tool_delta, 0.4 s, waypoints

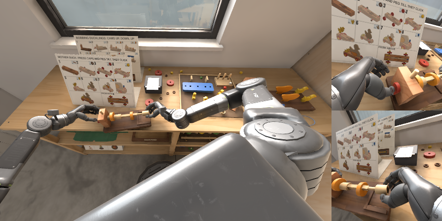R -98 543 341, -79 62 -3, -9 -6 99, 23, tips 15 27 124, 21 66 126, 4 64 125, -12 59 122, -27 62 109. L -373 537 322, 74 67 12, 17 0 -99, 40, tips 15 -19 124, 21 -75 125, 4 -75 125, -12 -75 122, -27 -77 110. Base. Head -27 55. Camera 602, 1 83 55, 100 -1 0

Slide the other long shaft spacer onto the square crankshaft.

R527496531500500500485t501506499i500497499m500498499r500500500l500500500 L500500500500500500500t502500500i501500500m500500500r500499500l500500500 B500500500 E500500
